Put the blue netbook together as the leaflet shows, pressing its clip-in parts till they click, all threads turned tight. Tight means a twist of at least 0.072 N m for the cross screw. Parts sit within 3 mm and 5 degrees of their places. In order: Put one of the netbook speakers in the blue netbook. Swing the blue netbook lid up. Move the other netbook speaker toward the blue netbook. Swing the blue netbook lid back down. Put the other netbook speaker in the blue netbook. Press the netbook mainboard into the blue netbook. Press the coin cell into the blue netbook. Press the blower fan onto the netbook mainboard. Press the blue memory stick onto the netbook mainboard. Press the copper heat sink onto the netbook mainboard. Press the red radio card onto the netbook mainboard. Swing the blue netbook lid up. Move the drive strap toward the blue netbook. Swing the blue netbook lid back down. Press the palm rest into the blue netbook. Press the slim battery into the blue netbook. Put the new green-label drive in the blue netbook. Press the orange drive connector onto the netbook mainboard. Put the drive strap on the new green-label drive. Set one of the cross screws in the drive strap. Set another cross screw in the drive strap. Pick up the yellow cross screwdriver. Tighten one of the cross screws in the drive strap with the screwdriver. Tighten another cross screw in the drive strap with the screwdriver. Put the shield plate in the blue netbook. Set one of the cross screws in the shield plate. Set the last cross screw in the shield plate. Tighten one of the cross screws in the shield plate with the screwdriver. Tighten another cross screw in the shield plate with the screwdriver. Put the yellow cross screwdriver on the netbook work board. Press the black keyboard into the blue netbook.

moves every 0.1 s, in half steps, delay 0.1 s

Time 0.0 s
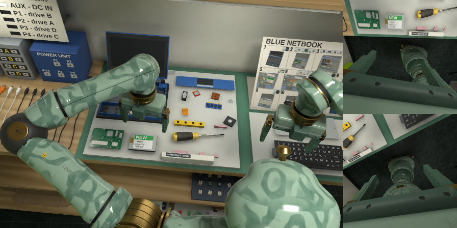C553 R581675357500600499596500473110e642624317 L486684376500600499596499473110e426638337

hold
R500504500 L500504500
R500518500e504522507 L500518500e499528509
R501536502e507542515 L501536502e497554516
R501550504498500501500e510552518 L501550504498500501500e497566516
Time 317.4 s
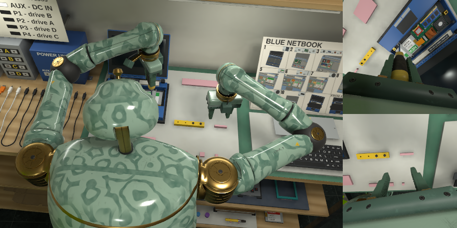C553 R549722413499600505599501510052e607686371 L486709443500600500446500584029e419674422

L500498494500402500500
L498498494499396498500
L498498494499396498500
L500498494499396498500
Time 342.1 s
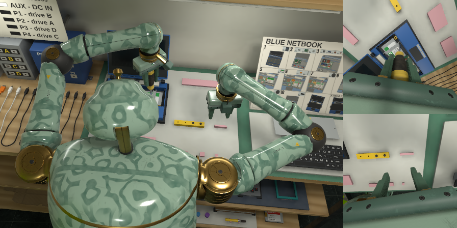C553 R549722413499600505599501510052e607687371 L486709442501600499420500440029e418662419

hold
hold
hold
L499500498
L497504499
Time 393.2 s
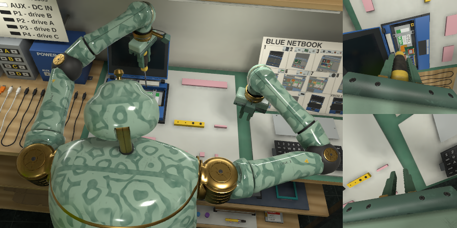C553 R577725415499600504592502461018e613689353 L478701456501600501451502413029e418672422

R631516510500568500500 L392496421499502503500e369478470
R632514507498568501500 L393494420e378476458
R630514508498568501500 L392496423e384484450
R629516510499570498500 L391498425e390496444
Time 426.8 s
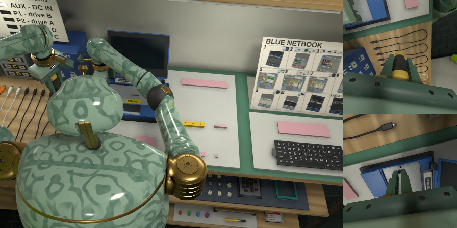C553 R439739456501600499508501600008e495700414 L406700424500600500451500413029e341664398

hold
hold
hold
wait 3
R502498499
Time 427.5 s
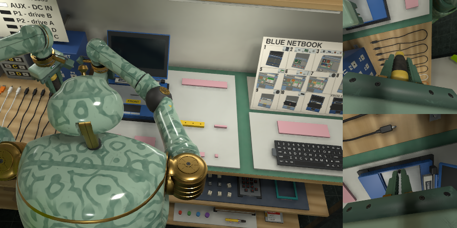C553 R438740457500600500507500600008e495701414 L406700424500600500451500413029e341664398

hold
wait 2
R504500499
R508502500
R508504500
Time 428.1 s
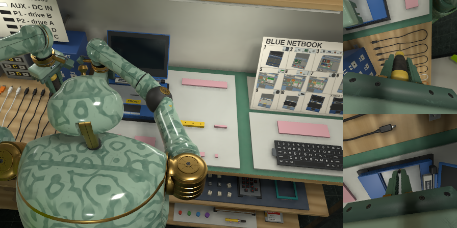C553 R439740457500600500507500600008e496701414 L406700424500600500451500413029e341664398

R504506499
R499506498
R499506498
R499506498
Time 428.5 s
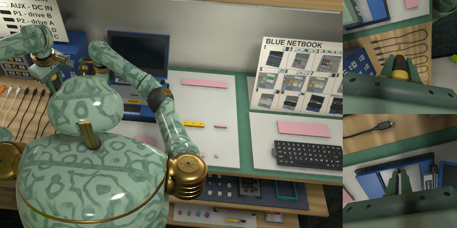C553 R440742457500600500507500600008e496702414 L406700424500600500451500413029e341664398

hold
R500504500
R500504500
R501504497
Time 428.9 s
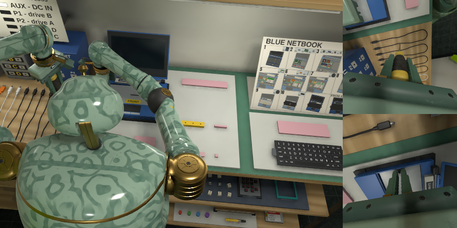C553 R440743457500600500507500600008e496703414 L406700424500600500451500413029e341664398

R501504497
R501506497
R499508498
hold
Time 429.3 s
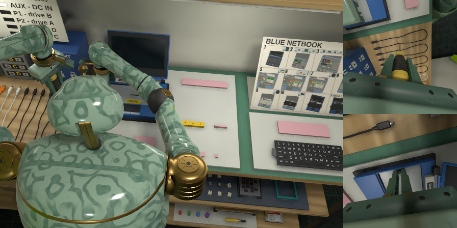C553 R440743457500600500507500600008e496703414 L406700423500600500451500413029e341664398

R500500500500500500500
hold
hold
hold
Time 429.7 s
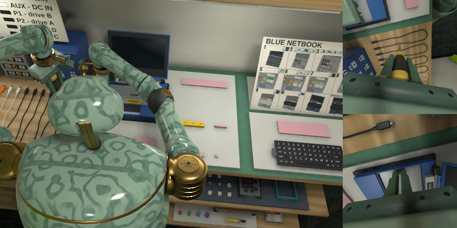C553 R440743457500600500507500600008e496703414 L406700424500600500451500413029e341664398

hold
hold
R501500497500500500510
R501500497500502500505
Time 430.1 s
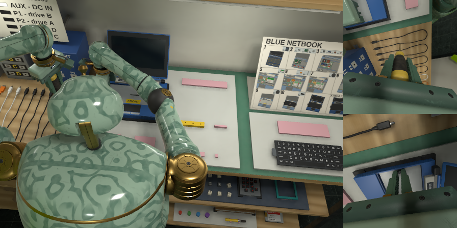C553 R440743457500600500507500600008e496703414 L406700423500600500451500413029e341664398

hold
hold
R500496500
R500490500
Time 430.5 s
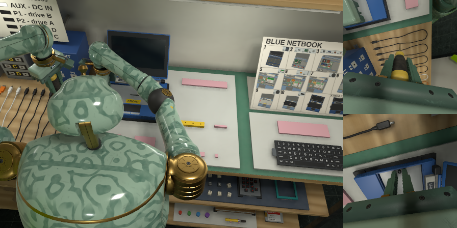C553 R440743457500600500508500600013e496703414 L406700424500600500451500413029e341664398

R501478497 L505500503500498500500
R505464496500502500500 L514500512500492500500
R522456489500510500500 L531502526500482500500
R551456476501522502500 L554504544500472500500
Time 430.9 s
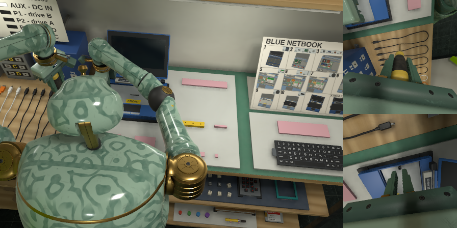C553 R442737456500600500511500599013e499699415 L409701426500600500457500410029e344663401

R580462462501534502500 L568504558500464500500
R604474451501546502500 L576504562502460499500
R616480441500552500500 L577504564502458499500
R621482437498554501500 L577506564502458499500
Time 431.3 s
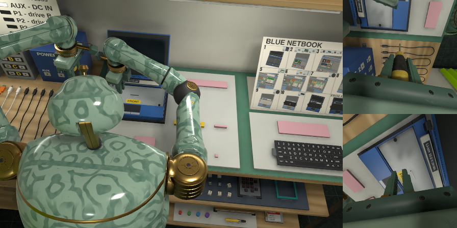C553 R462731447499600503540498591013e526695417 L425702440500600499484499401029e359660411

R621482439499554503500e637472468 L577506564502458499500
R621484439499556503500e629474456 L574506563502460499500
R621482439498556501500e625470442 L563504556502464499500
R621482439498554501500e617468430 L545502536504474499500
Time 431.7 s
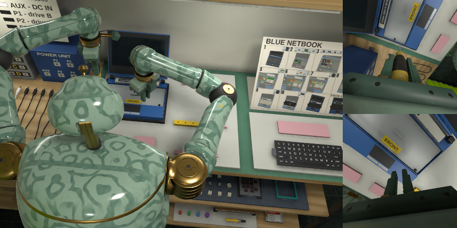C553 R487727434499600504573498569013e554689408 L440704453499600499512499401029e378658417

R621482439498556501500e613472419 L525500519504486499500
R621482437498556501500e609474405 L511498507502494499500
R620482440498554501500e598480396
R616482443499552503500
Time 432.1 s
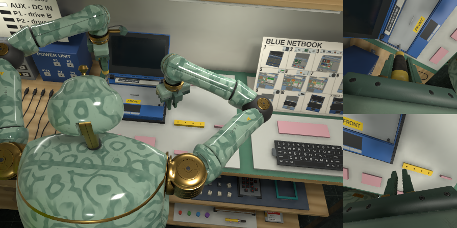C553 R509724423499600505592499539013e572685394 L443704456500600500519500402029e382658418

R602486450500546500500
R572490463500532500500
R540494479498518501500
R518496490497508499500
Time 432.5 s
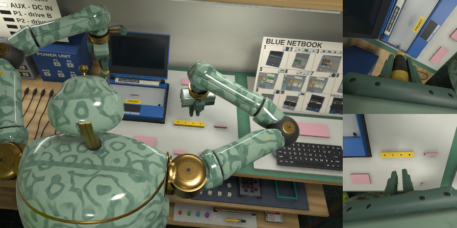C553 R528721415499600506599500512013e586683373 L443704455500600500519500402029e382658418

hold
hold
hold
hold
L494500500
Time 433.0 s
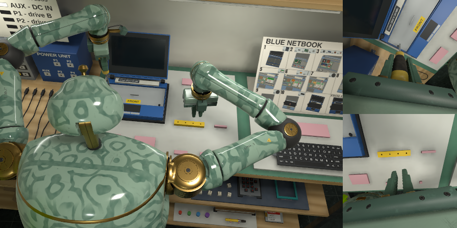C553 R529721414500600505599500510013e587683371 L443704455500600500519500402029e382658418

L487502500
L481506500
L479508500
L483508499
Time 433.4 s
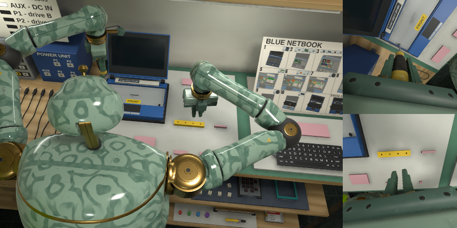C553 R529721414500600505599500510013e587683371 L440705456500600500519501402029e379659418

L491506499
L496502499
L496498501499500498500
hold
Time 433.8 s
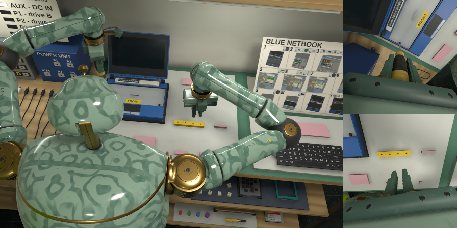C553 R529721414500600505599500510013e587683371 L439706456500600500519500402029e377660418

hold
L499500498
L499502498
L501504497501502502500
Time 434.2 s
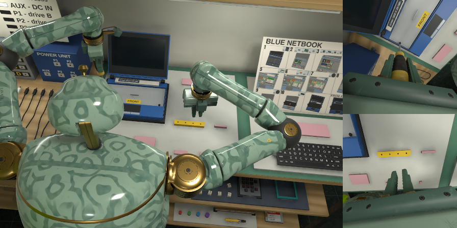C553 R529721414500600505599500510013e587683371 L438706456501600500519500402029e377660418

L501508497
L501510497
L499508498
L499498498
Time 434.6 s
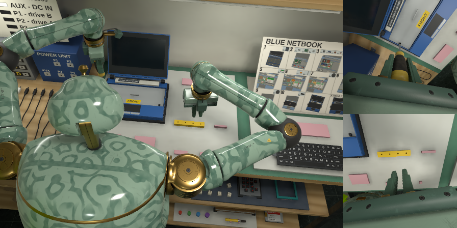C553 R529721414500600505599500510013e587683371 L439708456500600501518501402029e377661418

L498496501
hold
hold
hold
hold
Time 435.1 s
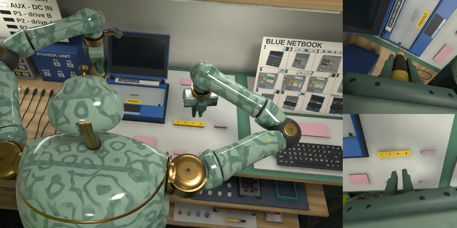C553 R529721414500600505599500510013e587683371 L439707456500600500518500402029e377661418

L499500498
L497502499500504500500
L497502499500532500500
L501502502499562503500
L499502504499586503500
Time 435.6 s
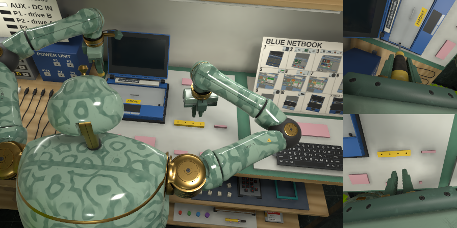C553 R529721414500600505599500510013e587683371 L438708456501600500502500400029e376662419

L499502503501598502500
L499502503501602502500
L499502503501604502500
L499502504501604502500
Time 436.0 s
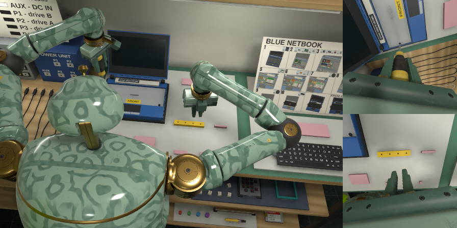C553 R529721414500600505599500510013e587683371 L439708457500600499436500423029e377669421

L499502504501604502500
L501502502503604501500
L501502502503604501500e506518505
L503502501503604501500e503504501
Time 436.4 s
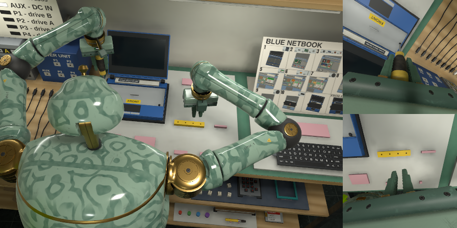C553 R529721414500600505599500510013e587683371 L439708457500600499400500498029e379677423

L503500501503604501500e503504501
L501500502502604499500e503502501
L503500501502602499500e500502500
L503500501502594499500e500502500
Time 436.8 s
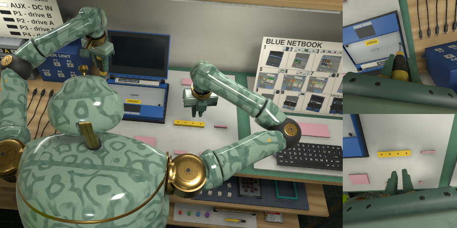C553 R529721414500600505599500510013e587683371 L439708457500600499426501567029e380677423

L503500501502578499500
L503500501502548499500e500502500
L502500499504518499500
hold
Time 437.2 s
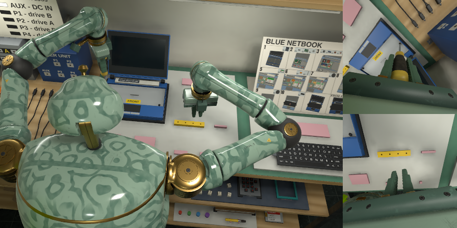C553 R529721414500600505599500510013e587683371 L440708457499600499456501590029e380677424

hold
L501496502502484499500
L500490500504466499500
L498490501504444499500
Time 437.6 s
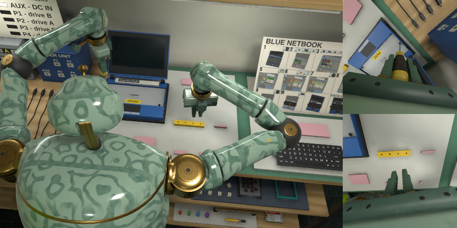C553 R529721414500600505599500510013e587683371 L440708457499600498450501586029e380676423

L498494501504428499500
L497498499502412499500
L498498501500402500500
L497496499500396500500
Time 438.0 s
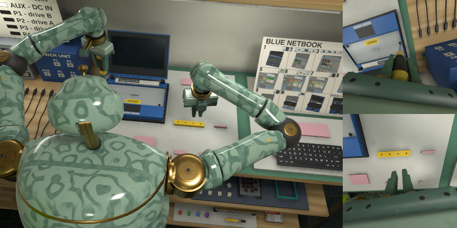C553 R529721414500600505599500510013e587683371 L439707457500600500411500546029e379671422

L497496497502396499500
L495496497502396499500
L493498498499396498500
L499498496500396500500
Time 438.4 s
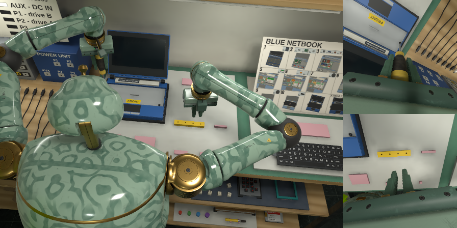C553 R529721414500600505599500510013e587683371 L438707457500600500407500462029e378661419

L499498496500396500500
L498496494502394499500
L498498492502396499500e506458479
L501498496500396500500e514456479
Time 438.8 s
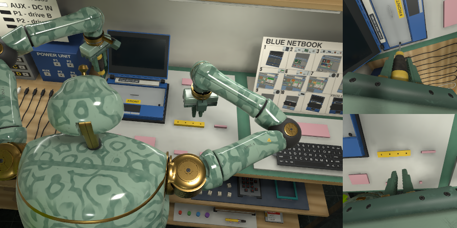C553 R529721414500600505599500510013e587683371 L438707457500600500452500412029e378656416

L501496497500396500500e512470486
L501496497500396500500e505482488
L499500496499396498500e499496496
L501500497500396500500e499498496
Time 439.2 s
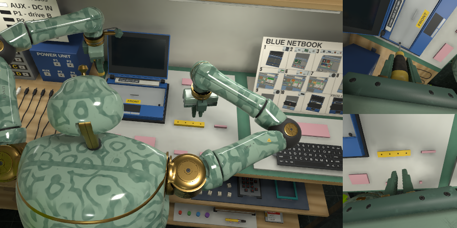C553 R529721414500600505599500510013e587683371 L439707456500600500527500404029e381649413

L502498493502396499500e500498500
L504496492502394499500e501500502
L504496499500394500500e504500501
L502500499499394498500e505502503
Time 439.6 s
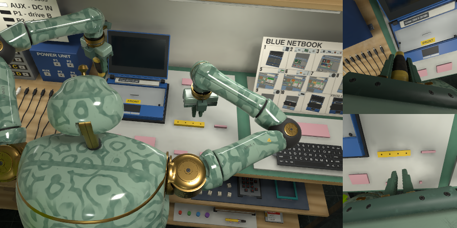C553 R529721414500600505599500510013e587683371 L439707455500600500586500450029e380649413

L504500499502396499500e501504502
L504498499502396499500e503500501
L504498501500396500500e504500501
L501498502499404498500e501502502
